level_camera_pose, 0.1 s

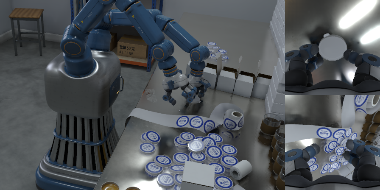R 203 671 1168, 42 88 -20, 80 -47 -38, 53, tips 0 -38 110, 15 37 111, -15 37 111. L 297 783 1409, -1 100 -2, -75 -2 -67, 47, tips 0 35 107, 16 -37 110, -16 -32 109. Camera 803, 3 49 87, 100 -6 0
R551668542542588480580453462053t500500500i500500500m500500500 L574696602499600498425498433047t500500500i500500500m500500500

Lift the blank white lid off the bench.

R551668542542588480580453462052t500500499i500500501m500500501 L574697602499600499425498434032t500498500i500503499m501502500
